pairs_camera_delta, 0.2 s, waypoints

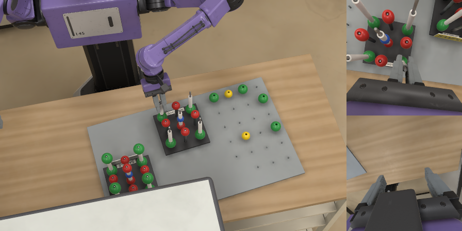R -603 32 1656, 4 47 88, -99 13 -2, 94. L -43 -30 1844, 16 78 61, -96 28 -10, 13. Base. Camera 2542, -4 -47 -88

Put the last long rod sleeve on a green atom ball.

R: position x=+0 y=+0 z=+0 | L: position x=+0 y=+4 z=+9 rotation rx=+0.0 ry=-0.1 rz=+0.1 grip=-6 | base forward=+0 left=+0 turn_left=+0.0
